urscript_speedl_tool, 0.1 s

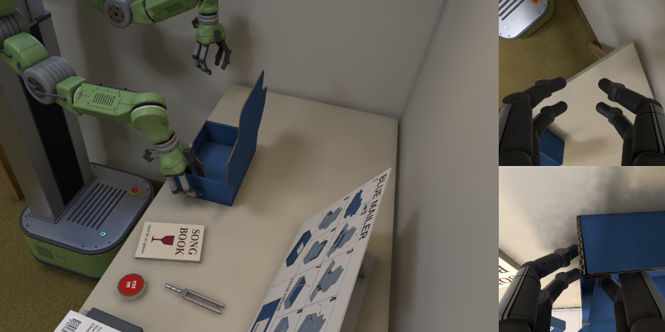R -99 774 759, 38 93 -4, 26 -7 96, 3, tips 18 -9 145, 18 10 145, -18 11 146, -18 -8 145. L -79 668 1231, 8 100 -2, 78 -5 62, 40, tips 18 28 146, 18 -28 146, -18 -28 146, -18 28 147. Base. Camera 802, 4 67 74, 100 -6 0

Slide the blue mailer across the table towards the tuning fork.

speedl(in_tool([0.000, 0.000, 0.000, 0.00, 0.00, 0.00]), a=5) # right
rq_move(255) # right
set_thumb([0.000, -0.023, 0.019]) # right
set_index([0.000, 0.027, 0.023]) # right
set_middle([0.000, 0.033, 0.032]) # right
set_ring([0.000, -0.036, 0.033]) # right
speedl(in_tool([0.000, 0.000, 0.000, 0.00, 0.00, 0.00]), a=5) # left
rq_move(174) # left
set_thumb([0.000, 0.000, 0.000]) # left
set_index([0.000, 0.000, 0.000]) # left
set_middle([0.000, 0.000, 0.000]) # left
set_ring([0.000, 0.000, 0.000]) # left
set_base([0.000, 0.000, 0.00])
